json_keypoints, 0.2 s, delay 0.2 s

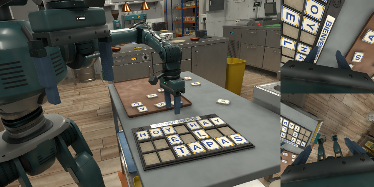R 412 -61 302, 0 0 -100, 0 -100 0, 110. L 354 364 59, 0 0 -100, -84 54 0, 59. Base. Camera 698 -271 404, -57 74 -36, 81 58 -9
{"right": {"points": [412.2, -61.3, 421.7, 412.1, 3.8, 301.8, 412.1, -126.2, 301.7]}, "left": {"points": [354.0, 363.5, 179.3, 321.0, 384.8, 59.3, 387.3, 342.3, 59.4]}, "base": [0.0, 0.0, 0.000]}

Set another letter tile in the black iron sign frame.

{"right": {"points": [412.0, -61.2, 421.8, 412.0, 3.8, 301.8, 412.0, -126.2, 301.8]}, "left": {"points": [278.1, 431.8, 176.6, 241.5, 450.1, 57.1, 311.6, 414.3, 56.1]}, "base": [0.1, -0.1, 0.000]}
